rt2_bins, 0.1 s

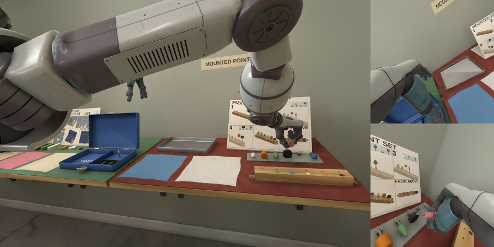R 715 -793 105, 35 -13 -93, 43 -86 29, 8, tips 22 39 153, 24 79 155, 9 55 79. L 688 -81 353, 0 0 -100, -100 0 0, 119, tips 22 14 152, 30 -130 154, 6 -130 154. Base. Camera -203 -653 412, 92 33 -21, 32 -94 -9

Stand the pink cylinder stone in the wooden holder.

0 119 138 131 115 142 141 255 128 129 128 128 127 128 128 128 128 128 128 128 128 128 128 0 128 128 128 128 128 128 128 128 128 128 128 128
